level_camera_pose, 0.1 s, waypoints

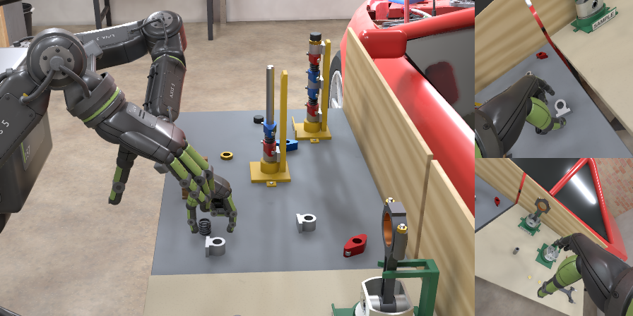R -109 437 747, 0 100 0, 100 0 2, 96, tips 15 -12 123, 21 106 124, 4 106 125, -13 107 122, -28 104 102. L -64 754 1154, 0 99 -14, -100 0 0, 37, tips 15 -11 125, 15 -83 125, 6 -43 74, -10 -41 66, -22 -39 60. Base. Camera 816, -1 46 89, 100 2 0
R473609437500600500600500502096t500500500i500500500m500500500r500500500l500500500 L484688538500599486400500500037t500500500i500500500m500500500r500500500l500500500 B500500500

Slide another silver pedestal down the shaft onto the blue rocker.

L485690538500599486400500500033t500495500i500505500
